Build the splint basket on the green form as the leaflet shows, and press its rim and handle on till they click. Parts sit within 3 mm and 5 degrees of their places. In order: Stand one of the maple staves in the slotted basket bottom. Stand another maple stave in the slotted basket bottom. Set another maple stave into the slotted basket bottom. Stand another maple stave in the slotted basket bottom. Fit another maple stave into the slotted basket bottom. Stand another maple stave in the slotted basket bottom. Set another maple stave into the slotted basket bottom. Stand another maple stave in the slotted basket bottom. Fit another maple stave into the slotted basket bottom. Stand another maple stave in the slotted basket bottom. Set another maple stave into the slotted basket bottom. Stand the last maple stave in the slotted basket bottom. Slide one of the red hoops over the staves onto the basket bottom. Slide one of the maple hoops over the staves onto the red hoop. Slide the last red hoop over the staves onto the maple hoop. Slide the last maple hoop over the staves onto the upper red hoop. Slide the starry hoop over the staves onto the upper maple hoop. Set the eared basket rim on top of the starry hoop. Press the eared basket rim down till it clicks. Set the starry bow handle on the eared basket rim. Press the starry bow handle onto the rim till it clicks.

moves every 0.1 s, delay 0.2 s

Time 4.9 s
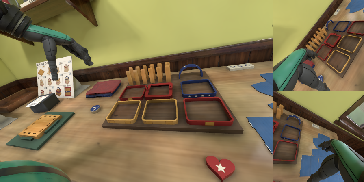C529 R552511301500600500563500578096t515488623i521606624m504606625r487607622l472604602e581492213 L440516338500600499436499423096t515512623i521394624m504394625r487393622l472396602e383534291 E541514

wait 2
Ri501500500r500489501l500498501
Ri502500500m501500500r500458494l502476507
Ri502500500m502500500r502437467l506446496
Rm502500500r503450448l507440468
Rl505463455
Rr501497480l501490465
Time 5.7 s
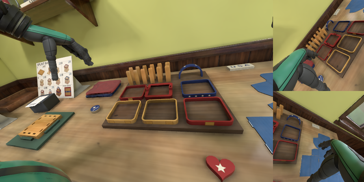C529 R552511301500600500563500578096t515488623i523605624m505606625r488561613l474575609e581492213 L440516338500600499436499423096t515512623i521394624m504394625r487393622l472396602e383534291 E541514

Rl500500486
Ri500498501r500501495l500501494
R500499500t500506501i500491501m500494500
R500498500t500511501i500486501m500488500
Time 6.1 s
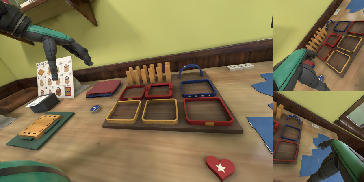C529 R552511301500600500563500578096t515488623i523606624m506606625r490539570l478538563e581492213 L440516338500600499436499423096t515512623i521394624m504394625r487393622l472396602e383534291 E541514

Rt500512501i501488500m500488500
Rt500513500i501490500m500488500
Rt500512500i500489500m500488500
Rt500513500i500489500m500488500
